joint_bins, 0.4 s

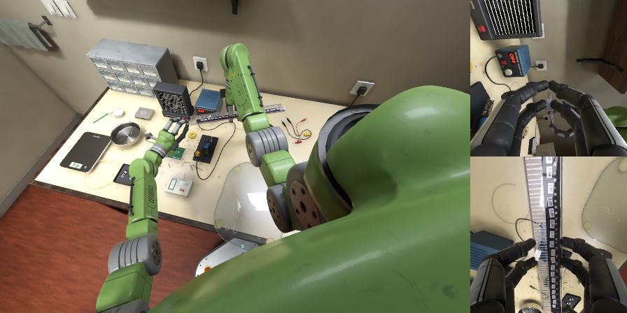R joints 15 12 58 39 128 140 -47, 574 -326 220, 1 2 -100, -93 37 0, 37, tips 17 -27 145, 18 26 145, -18 27 146, -18 -27 146. L joints -14 4 34 42 110 -49 87, 649 -119 217, 56 -83 -5, -3 -8 100, 0, tips 18 6 146, 18 -7 146, -18 -10 147, -18 11 147. Torso joints 769. Head -32 60. Camera 92 -36 839, 42 -26 -87, -52 -85 0

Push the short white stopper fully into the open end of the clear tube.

128 129 127 128 128 128 128 45 128 128 128 128 128 129 128 128 129 128 128 129 125 120 141 131 101 135 137 0 128 128 128 128 128 128 128 128 128 128 128 128 128 128 128
